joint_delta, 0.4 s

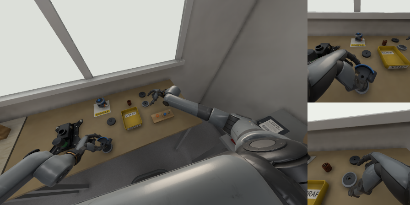R joints 25 46 -46 92 46 -31 65, 630 -133 57, 2 65 -76, 99 -12 -8, 51, tips 17 0 124, 28 92 125, 6 44 74, -13 40 67. L joints -28 77 -9 131 -146 31 -93, 376 215 84, 13 -55 -82, -92 -37 10, 28, tips 17 -14 124, 26 -72 125, 6 -45 64, -14 -42 57. Torso joints 715. Base. Camera 123 -20 664, 60 -17 -78, -27 -96 0

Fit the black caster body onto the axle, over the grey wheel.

R500500500500500500500501t500500500i500500500m500500500r500500500 L503494493496494499498485t503483498i499516496m500500500r500500500 B500500500
